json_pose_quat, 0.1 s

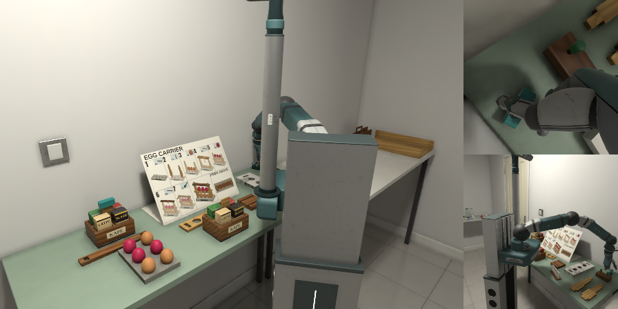R 679 290 43, 27 54 -80, -36 -71 -60, 0, tips 66 39 114, 20 43 117, 5 45 116. Base. Camera -970 131 692, 93 16 -34, 17 -98 0
{"arm": {"position": [0.679, 0.290, 0.043], "rotation": [0.308, -0.923, 0.221, -0.073], "gripper": 0.000, "thumb": [0.066, 0.039, 0.114], "index": [0.020, 0.043, 0.117], "middle": [0.005, 0.045, 0.116]}, "base": [0.000, 0.000, 0.000]}

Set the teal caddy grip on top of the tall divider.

{"arm": {"position": [0.679, 0.289, 0.040], "index": [0.020, 0.043, 0.118]}}
